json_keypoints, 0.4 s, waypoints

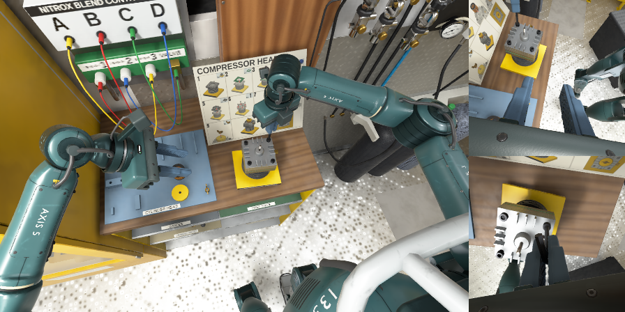R 520 -27 207, -1 -1 -100, 31 -95 1, 5. L 418 220 328, -1 -71 -71, -100 2 -1, 34. Base. Camera 190 169 807, 41 -11 -91, -26 -97 0
{"right": {"points": [520.6, -26.4, 326.8, 515.6, -15.3, 206.7, 523.5, -39.5, 206.8]}, "left": {"points": [419.0, 304.8, 412.5, 391.3, 220.3, 327.6, 445.0, 219.3, 328.0]}, "base": [0.0, 0.0, 0.000]}

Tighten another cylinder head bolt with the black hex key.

{"right": {"points": [521.0, -28.9, 323.7, 524.1, -19.8, 203.7, 514.3, -37.3, 203.8]}, "left": {"points": [419.5, 304.9, 412.4, 391.7, 220.4, 327.4, 445.4, 219.4, 327.9]}, "base": [-0.2, 0.0, 0.001]}
